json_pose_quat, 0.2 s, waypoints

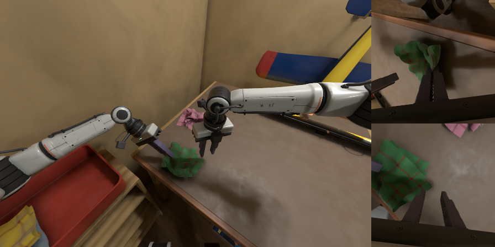R 435 -89 857, 1 0 -100, 26 -97 0, 37. L 441 71 821, -16 -62 -77, 19 74 -64, 3. Base. Head 0 45. Camera 151 0 1310, 71 0 -71, 0 -100 0
{"right": {"position": [0.435, -0.089, 0.857], "rotation": [0.000, 0.991, 0.131, 0.003], "gripper": 0.037}, "left": {"position": [0.441, 0.071, 0.821], "rotation": [0.043, -0.119, -0.932, 0.339], "gripper": 0.003}, "base": [0.000, 0.000, 0.000], "head": [0.002, 0.786]}

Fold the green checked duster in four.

{"right": {"position": [0.433, -0.087, 0.853], "rotation": [0.000, 0.979, 0.204, 0.003]}, "left": {"rotation": [0.042, -0.120, -0.932, 0.339], "gripper": 0.000}, "head": [0.005, 0.785]}
